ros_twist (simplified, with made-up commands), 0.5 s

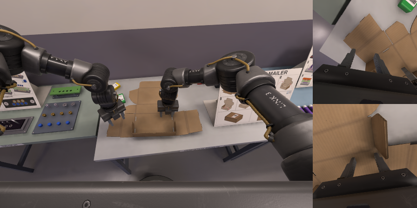R 521 -62 15, 0 0 -100, 2 -100 0, 55. L 445 202 91, 0 0 -100, 61 -79 0, 55. Base. Head 0 54. Camera 120 -1 688, 58 0 -81, 0 -100 0

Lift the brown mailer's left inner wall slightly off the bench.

right_twist: {linear: {x: 0.000, y: 0.000, z: 0.000}, angular: {x: 0.00, y: 0.00, z: 0.00}}
right_gripper: {position: 0.055}
left_twist: {linear: {x: 0.042, y: 0.087, z: -0.084}, angular: {x: -0.13, y: -0.04, z: -1.01}}
left_gripper: {position: 0.055}
cmd_vel: {linear: {x: 0.000, y: 0.000}, angular: {z: 0.000}}
head: {pan: 0.00, tilt: 0.00}
